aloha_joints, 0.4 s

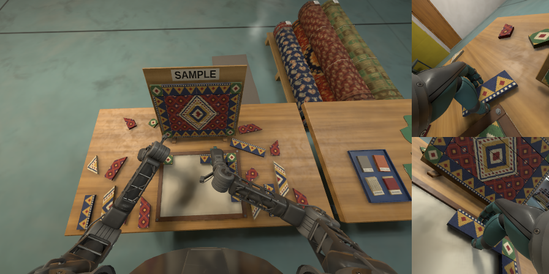R joints 9 29 -63 117 -18 -75 68, 380 -42 826, 11 2 -99, 99 4 12, 45, tips 15 16 124, 24 76 125, 7 76 125, -10 43 56. L joints -2 23 -25 110 -16 -110 105, 391 298 817, 0 0 -100, -11 -99 0, 54, tips 15 -12 125, 24 -81 125, 6 -81 125, -10 -40 66. Torso joints 429. Base. Head 0 69. Camera 216 0 1567, 36 0 -93, 0 -100 0
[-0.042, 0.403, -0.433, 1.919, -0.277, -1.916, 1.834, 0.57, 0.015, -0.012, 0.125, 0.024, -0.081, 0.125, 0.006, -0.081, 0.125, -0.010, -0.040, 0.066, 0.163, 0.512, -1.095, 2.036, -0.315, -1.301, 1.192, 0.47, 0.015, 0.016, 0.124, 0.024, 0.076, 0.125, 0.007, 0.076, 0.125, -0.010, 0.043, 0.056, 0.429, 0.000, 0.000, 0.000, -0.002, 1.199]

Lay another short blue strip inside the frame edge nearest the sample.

[-0.042, 0.402, -0.433, 1.916, -0.277, -1.913, 1.835, 0.47, 0.015, -0.017, 0.125, 0.024, -0.076, 0.125, 0.006, -0.076, 0.125, -0.010, -0.040, 0.065, 0.163, 0.513, -1.094, 2.034, -0.314, -1.299, 1.192, 0.32, 0.015, 0.020, 0.124, 0.024, 0.073, 0.125, 0.007, 0.074, 0.125, -0.010, 0.043, 0.056, 0.429, 0.000, 0.000, 0.000, -0.002, 1.199]
